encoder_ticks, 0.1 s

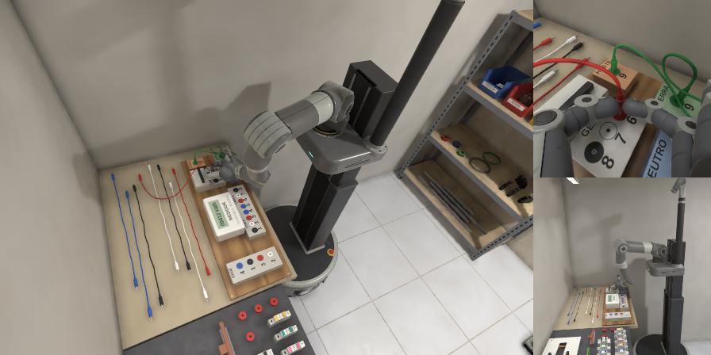R joints -27 73 -18 131 79 -63 138, 457 -196 940, 43 -78 -46, -87 -49 1, 4, tips 0 -16 159, 30 112 168, 0 11 161, -30 124 156. Torso joints 964. Base. Camera 700 675 1952, -34 -55 -76, -91 41 11
1737,2877,1846,3537,2947,1335,3617,4,0,-16,159,30,112,168,0,11,161,-30,124,156,964,0,0,2048

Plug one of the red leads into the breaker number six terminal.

1739,2880,1846,3534,2946,1336,3618,0,0,-7,152,30,117,163,0,-3,152,-30,125,156,964,0,0,2048
